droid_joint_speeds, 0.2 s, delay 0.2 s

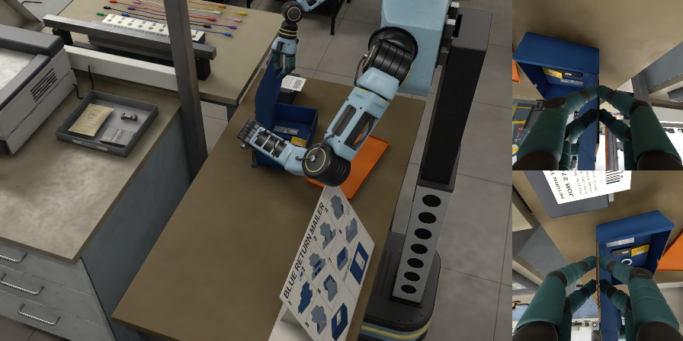R joints 62 53 -94 87 97 -45 -144, 483 -191 180, 8 44 -89, -98 20 0, 0, tips 18 -6 131, 19 7 131, -19 8 131, -19 -6 130. L joints 21 46 -49 92 80 -45 -144, 460 130 160, 21 -63 -75, 95 32 0, 0, tips 19 4 129, 19 -5 130, -19 -7 131, -19 7 131. Torso joints 921. Base. Camera -50 1432 1491, 25 -64 -72, -94 -33 -4

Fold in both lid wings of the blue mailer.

[-0.09, 0.10, -0.03, 0.45, -1.26, 0.06, 1.96, 1.00, 0.000, 0.000, 0.000, 0.000, 0.000, 0.000, 0.000, 0.000, 0.000, 0.000, 0.000, 0.000, -0.65, -0.23, 0.36, 0.50, -1.75, -0.10, 1.80, 1.00, 0.000, 0.000, 0.000, 0.000, 0.000, 0.000, 0.000, 0.000, 0.000, 0.000, 0.000, 0.000, 0.000, 0.000, 0.000, 0.00]
